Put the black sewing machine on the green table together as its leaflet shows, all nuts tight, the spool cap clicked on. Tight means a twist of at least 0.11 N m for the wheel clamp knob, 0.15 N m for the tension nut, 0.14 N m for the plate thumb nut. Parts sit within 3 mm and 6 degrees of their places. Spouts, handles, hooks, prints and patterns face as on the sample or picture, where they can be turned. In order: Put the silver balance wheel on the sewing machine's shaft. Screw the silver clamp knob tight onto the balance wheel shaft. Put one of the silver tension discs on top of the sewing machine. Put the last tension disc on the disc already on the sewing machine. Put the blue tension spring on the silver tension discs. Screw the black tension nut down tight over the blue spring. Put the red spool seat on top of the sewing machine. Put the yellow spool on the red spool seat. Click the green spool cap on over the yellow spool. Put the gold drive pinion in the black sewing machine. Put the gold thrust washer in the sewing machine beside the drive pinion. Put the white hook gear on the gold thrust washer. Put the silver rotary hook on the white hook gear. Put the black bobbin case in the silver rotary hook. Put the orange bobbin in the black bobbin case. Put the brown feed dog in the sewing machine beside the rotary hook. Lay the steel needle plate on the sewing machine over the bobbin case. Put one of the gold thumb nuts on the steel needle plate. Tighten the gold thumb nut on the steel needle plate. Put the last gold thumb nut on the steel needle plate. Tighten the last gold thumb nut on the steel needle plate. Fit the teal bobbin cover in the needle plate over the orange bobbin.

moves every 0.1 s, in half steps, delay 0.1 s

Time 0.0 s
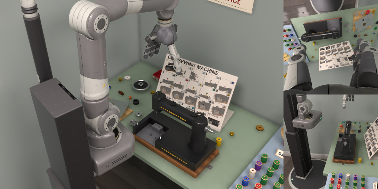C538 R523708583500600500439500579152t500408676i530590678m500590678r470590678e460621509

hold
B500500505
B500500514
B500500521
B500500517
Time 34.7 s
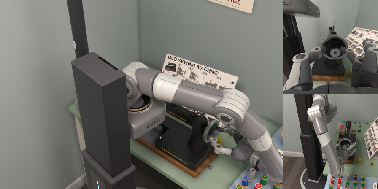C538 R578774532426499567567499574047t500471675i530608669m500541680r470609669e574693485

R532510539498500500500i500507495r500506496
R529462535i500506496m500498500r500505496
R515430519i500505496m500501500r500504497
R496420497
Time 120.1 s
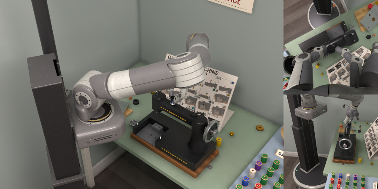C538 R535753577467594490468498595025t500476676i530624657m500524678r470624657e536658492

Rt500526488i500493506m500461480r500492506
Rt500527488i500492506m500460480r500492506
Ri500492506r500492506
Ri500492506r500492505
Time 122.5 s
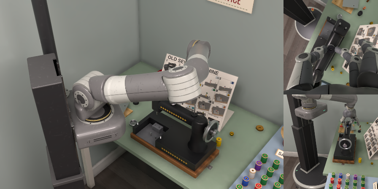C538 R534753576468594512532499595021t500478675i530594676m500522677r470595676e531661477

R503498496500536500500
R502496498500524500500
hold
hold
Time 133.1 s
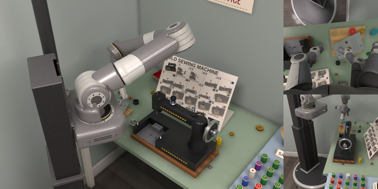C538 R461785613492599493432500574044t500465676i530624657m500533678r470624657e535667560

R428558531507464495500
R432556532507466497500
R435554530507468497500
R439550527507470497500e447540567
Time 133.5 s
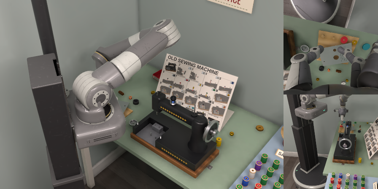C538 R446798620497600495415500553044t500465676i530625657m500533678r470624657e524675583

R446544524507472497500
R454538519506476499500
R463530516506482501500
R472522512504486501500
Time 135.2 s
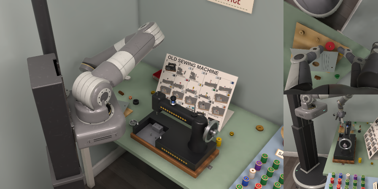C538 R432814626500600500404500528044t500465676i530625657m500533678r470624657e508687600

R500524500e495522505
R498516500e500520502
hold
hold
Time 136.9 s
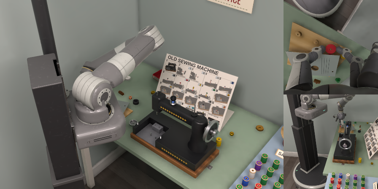C538 R432819626500600500404500528033t500471676i530624657m500527678r470624657e508691600

Ri500492506r500493506
Rt500507498i500492506m500490497r500492506
Ri500492506r500492506
Ri500492505r500492506
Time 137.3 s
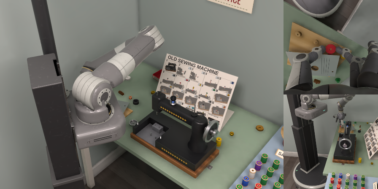C538 R432819626500600500404500528031t500472675i530615665m500526678r470615664e508691600

Ri500492505r500492505
Ri500492505r500492505
R499490496i500492505r500492505
R497470491i500492505r500492504
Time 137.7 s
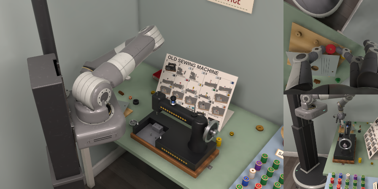C538 R432819626500600500404500528031t500472675i530605671m500526678r470605671e508691600

R507454483500504498500i500493504
R524444477498512500500
R541440470496518501500r500495502
R560438463496522501500e558454438
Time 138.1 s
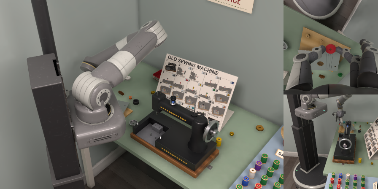C538 R435808622500600499406500534031t500472676i530597676m500526678r470598675e511683597

R571438459496524499500e564454425
R576440457494524501500
R575442459494522501500
R577442459496522501500
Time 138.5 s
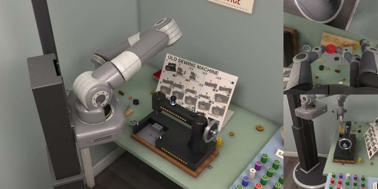C538 R451794613498600497413500550031t500472676i530597676m500526678r470595676e524672581

R578442457496522501500
R579442458494522501500e535454394
R579444460494522501500e529458391
R577444459496522501500e518456387
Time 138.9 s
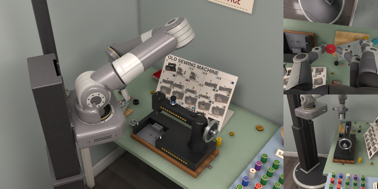C538 R468781604496600494423501564031t500472676i530597676m500526678r470595676e534661557

R576444457496522501500e508456386
R578444456496522501500e500460385
R578444456496522501500e492462383
R576444453498522500500e481464386
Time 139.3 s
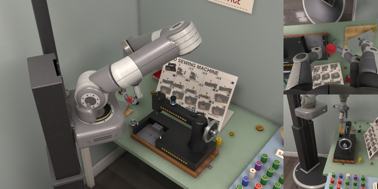C538 R485768594494600493435501576031t500472676i530597676m500526678r470594676e536651530

R574444451498522500500e473466386
R575444449500522500500e465470389
R577448449500522498500e458474394
R579452448500522498500e453478401
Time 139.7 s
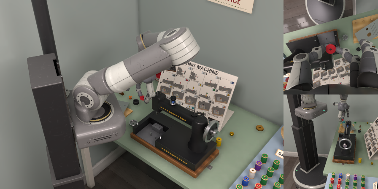C538 R501756583493600495449501586031t500472676i530597676m500526678r470594676e531644504

R581456450503522496500e451482411
R584458452503522496500e453486424
R588464455501524496500e459490439
R592470458501524496500
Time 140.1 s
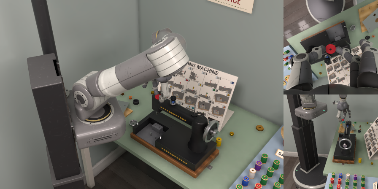C538 R520746571494600498464500593031t500472676i530597676m500526678r470594676e520640483

R593478462501522494500
R591488462501522494500
R584494467501520494500
R575500473499516496500e501506492
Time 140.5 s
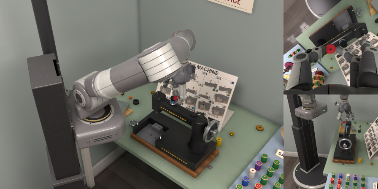C538 R540742563497600500481499598031t500472676i530597676m500526678r470594676e513639475

R562502477499514496500e507508497
R551504484499512496500e504506499
R539504486499510496500e504504501
R528502492500506498500e502502500
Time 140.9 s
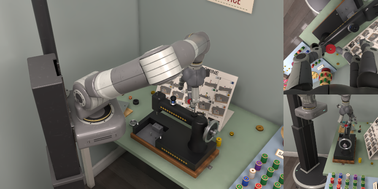C538 R553743558499600500492500600031t500472676i530597676m500526678r470594676e514641473

R515500496
R506500499500500498500
hold
hold
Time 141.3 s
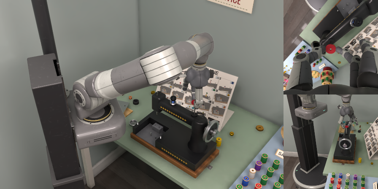C538 R556743557500600500493500600031t500472676i530597676m500526678r470594676e514641473

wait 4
R500502500
R498506500
R498510500
R502512500
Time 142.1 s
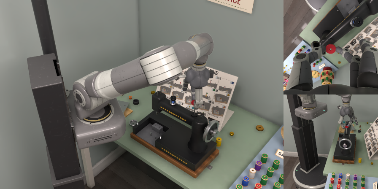C538 R556744557500600500493500600031t500472676i530597676m500526678r470594676e514641473

R504510501
R502510500
R500510500
hold
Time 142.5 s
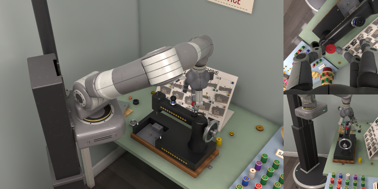C538 R556746557500600500493500600031t500472676i530597676m500526678r470594676e516642474

hold
R500502500
R500514500
R500526500
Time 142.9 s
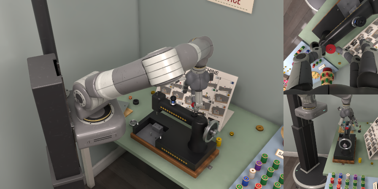C538 R556747557500600500493500600031t500472676i530597676m500526678r470594676e516642474

R500532500
R498534500e516520499
R498532498
R500530498
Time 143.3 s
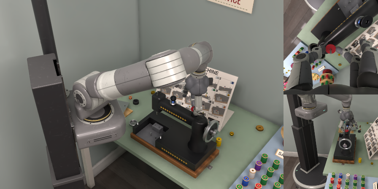C538 R556754557500600500493500600031t500472676i530597676m500526678r470594676e519646474

R500524500
R500516500
R500508500
hold
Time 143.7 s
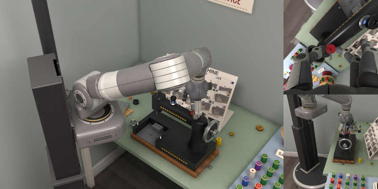C538 R556759557500600500493500600031t500472675i530597676m500526678r470594676e521648474

hold
R500500500
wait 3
Rt500504499m500494498
Rt500501500m500499500
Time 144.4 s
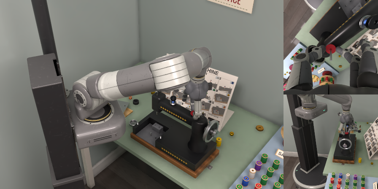C538 R556759557500600500493500600031t500472675i530597676m500526678r470594676e521648474

Rt500499500m500501500
Rt500497500m500502500
Rt500496500m500503500
hold
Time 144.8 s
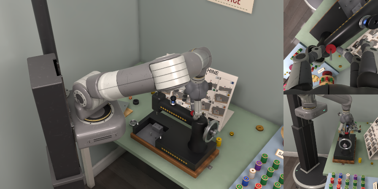C538 R556759557500600500493500600035t500470675i530597676m500528678r470594676e521648474

Rt500497500
hold
Rt500498500m500501500
hold
Rm500501500
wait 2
Rm500501500
hold
R500502500
hold
Rm500499500
hold
Rt500501500
hold
R500486500
